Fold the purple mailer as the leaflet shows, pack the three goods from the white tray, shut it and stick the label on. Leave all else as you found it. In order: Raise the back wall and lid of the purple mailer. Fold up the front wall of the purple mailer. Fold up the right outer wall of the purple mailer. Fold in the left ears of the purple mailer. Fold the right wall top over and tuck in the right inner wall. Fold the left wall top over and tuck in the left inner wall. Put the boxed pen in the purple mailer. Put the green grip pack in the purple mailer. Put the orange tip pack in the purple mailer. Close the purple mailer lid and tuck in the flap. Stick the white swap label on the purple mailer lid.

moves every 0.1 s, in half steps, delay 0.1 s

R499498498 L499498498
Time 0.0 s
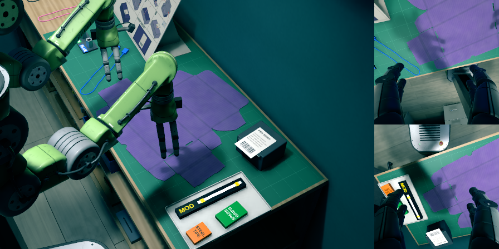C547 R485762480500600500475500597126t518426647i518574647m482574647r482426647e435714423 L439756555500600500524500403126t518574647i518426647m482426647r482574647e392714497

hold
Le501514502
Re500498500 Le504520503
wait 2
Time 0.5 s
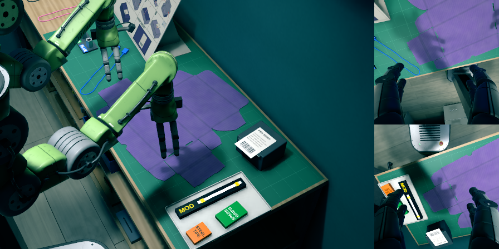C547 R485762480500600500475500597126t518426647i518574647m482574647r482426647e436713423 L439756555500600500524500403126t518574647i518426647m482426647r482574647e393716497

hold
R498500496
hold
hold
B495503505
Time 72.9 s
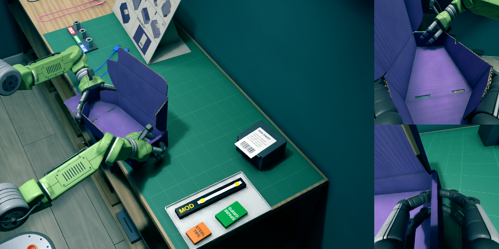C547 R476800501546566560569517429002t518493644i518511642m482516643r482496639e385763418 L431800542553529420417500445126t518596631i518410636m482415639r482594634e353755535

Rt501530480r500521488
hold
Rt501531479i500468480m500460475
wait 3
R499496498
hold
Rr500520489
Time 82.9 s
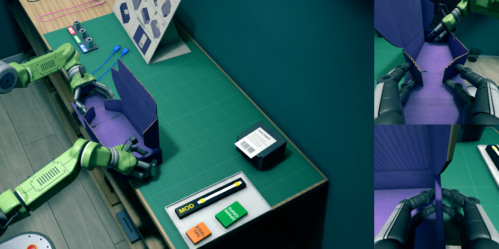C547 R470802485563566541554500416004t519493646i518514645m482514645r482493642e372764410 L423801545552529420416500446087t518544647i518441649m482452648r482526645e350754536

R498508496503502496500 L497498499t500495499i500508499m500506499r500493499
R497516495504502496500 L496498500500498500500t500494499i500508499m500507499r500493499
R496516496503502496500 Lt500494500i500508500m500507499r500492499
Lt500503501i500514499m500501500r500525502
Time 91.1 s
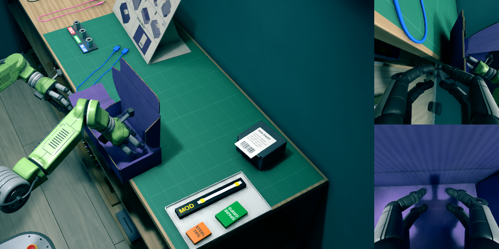C547 R457803507543586528555500416040t519472647i518528646m482528647r482473646e385756428 L398807555579542455526411462004t519512641i518492640m482493640r482508640e327753515

L529436477518524531500t500520507r500518507
L537444466507516519500t500520505i500483506e514482493
L551454468498508505500t500512502e513500494
Rm500501502 L573462480497498495500t500506501
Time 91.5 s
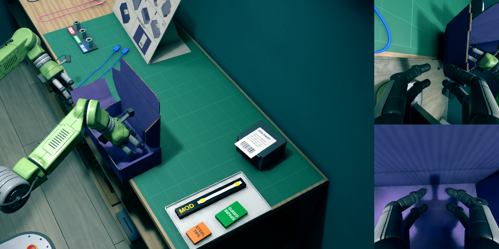C547 R457803507543586528555500416040t519472647i518528646m482528647r482473647e385757428 L403793550560563451536424446035t519529648i518478646m482477647r482523646e331746513

L588470492496490487500t500502501
L589478496495482480500t500493498i500505498m500506498r500495499
Rr500494502 L581484498493478477500t500484495i500515495m500515495r500486496
L572488498492476475500t500480493i500522492m500522492r500479492
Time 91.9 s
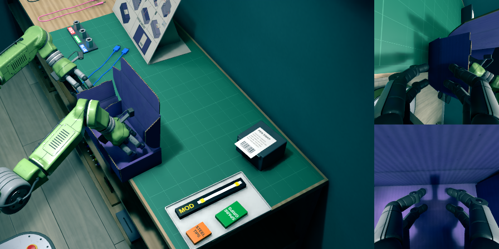C547 R457802507543586528554500416040t519472647i518528646m482527647r482472647e385757428 L418787548567557453533420450037t519530648i518478646m482477646r482522646e334747513

L559488493495478480500t500500501i500494502m500494502r500508502
Rm500502502 L546486484504482489500t500507503r500517505
L531490478518486500500r500522506
Rr500493502 L523496475534486510500r500516503
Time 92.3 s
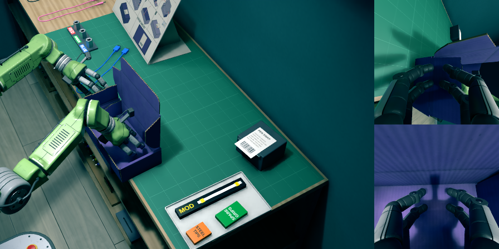C547 R457802507543586528554500416040t519472647i518528646m482528647r482473647e385757428 L431783546580547463530416455027t519523646i518480646m482480646r482520646e332750508

L518506478537486513500
Rm500502502 L515512481533488508500r500509502
Rr500493502 L513520485527490505500i500499500m500499500
R503502501500500500500r500493501 L503502501500500500500r500503501
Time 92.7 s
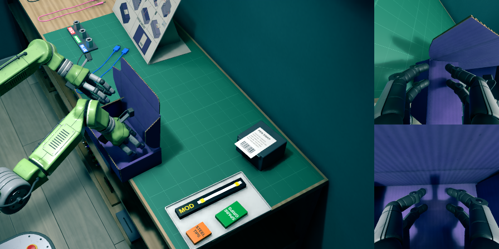C547 R457802507543585528555500416040t519472647i518528646m482528647r482473647e385757428 L434784542579559483539430440032t519524647i518477647m482477647r482530647e328751500

Rr500492501 Lr500500501
Rm500503501 Lr500498500
Rm500501500r500502500 Lr500496500
Lr500495499
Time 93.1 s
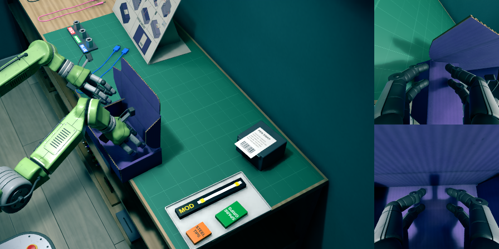C547 R457802507543586528554500416040t519472647i518528646m482529648r482466648e385757428 L434784543579558481538428442032t519524647i518476647m482476647r482532648e329750501

Rr500505499 Lr500494499
R498514496r500504499 Lr500494499
R498528496m500500499r500503499 Lr500494499
R498532496 L505506497502506504500r500495499
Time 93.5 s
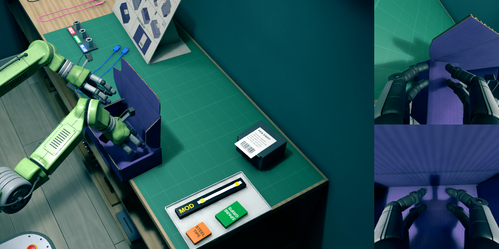C547 R458802507544585528554500416040t519472647i518528646m482529647r482471647e385757428 L434784543579558481538428442032t519524647i518476647m482476647r482526647e329750501

R498532496 L515516495506514508500r500496499
L519520493512516512500
Rr500501501 L518520491520508513500
Rm500498501 L513516489527502514500r500497500
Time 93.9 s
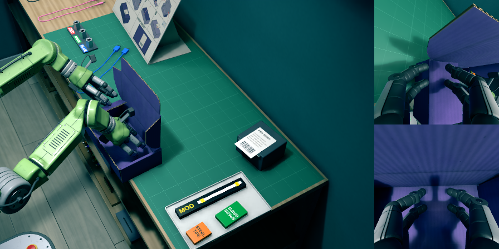C547 R458803508544585529555500416040t519472647i518528646m482530645r482472646e385757428 L436786542574563478537434435032t519524647i518476647m482476647r482524646e333750504

Rm500497502 L512514488532500515500
Re497506495 L511512486541496515500e491516478
Rm500496502r500501502 L511510481553490516500
Rm500496502 L509510482559484516500m500502500
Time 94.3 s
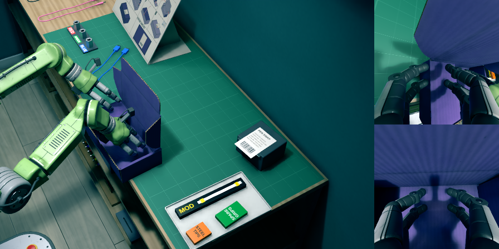C547 R457803508544585529554500416040t519472647i518528646m482530646r482472646e385757428 L437789540567574496544456422032t519524647i518476647m482475647r482523646e331752500

L507510483561482515500
Rm500495501 L506514486554486511500r500499500
L508518489542492508500m500504499r500501500
L506524495529498506500
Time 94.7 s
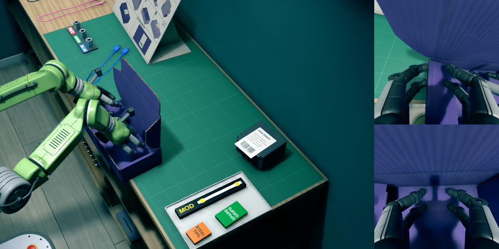C547 R457802507544585529555500416040t519472647i518528646m482529647r482472647e385757428 L437790538559575529554490416032t519524647i518476647m482474647r482522646e328753496

Rm500495501 L505524497519500502500m500505499
L504524498512500496500m500506499
L504522498508500494500t500499500m500504499
L503526501505500493500t500495500m500502500r500500501
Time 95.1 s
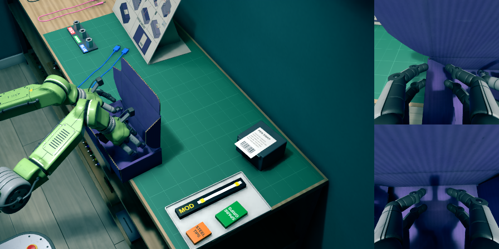C547 R457802507544585529555500416040t519472647i518528646m482529647r482471647e385757428 L438793538559570542555504416033t519524647i518475646m482473647r482524646e327756495

Rm500494500r500502500 L504534503504500494500t500495500i500501500m500501500r500500501
L504536504504500494500t500495500i500501500r500499500
L505526506504500494500t500495500i500501500
L502520508501500493500t500495500r500499500
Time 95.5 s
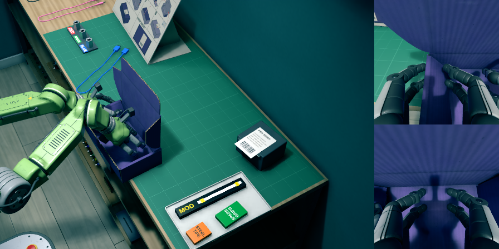C547 R458802507544585529554500416040t519472647i518528646m482529647r482471647e385757428 L438798538562565544555504417030t519518647i518473647m482473647r482525647e325758494

L500514509496500493500t500495500r500499500
Rr500503500 L498508510494500492500t500495500
Rm500494500 L498504510491500491500t500495500
Rr500504500 L498504510487500491500t500495500
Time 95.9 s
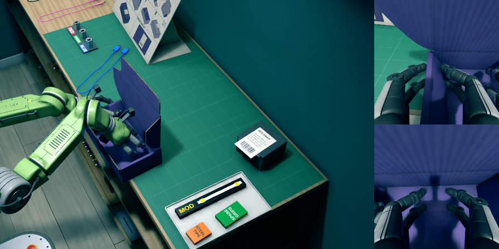C547 R458802507544585529555500416040t519472647i518528646m482529647r482471647e385757428 L438800539565563543555500416023t519512647i518473647m482474647r482525647e323759494

L498502510484500490500t500492496i500513496m500513496r500487496
L498500510484500490500t500479488i500532487m500532487r500468486
L498500510487500491500t500468479i500544475m500543475r500457474
Rr500505500 L499500507490500494500t500468478i500539476m500543473r500462476
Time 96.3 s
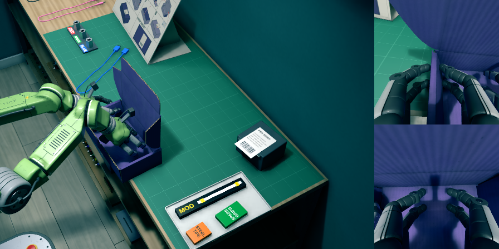C547 R458802507544585529555500416040t519472647i518528646m482529646r482471647e385757428 L437800540569563535554487417011t518510646i518484644m482481645r482516644e321759494

Lt500468478i500536478m500542474r500464478
Rm500493501 L500496500494498496500i500531480m500538476r500482490
L501494502490498494500t500471480
Rm500492501 L499490503489498492500t500471481
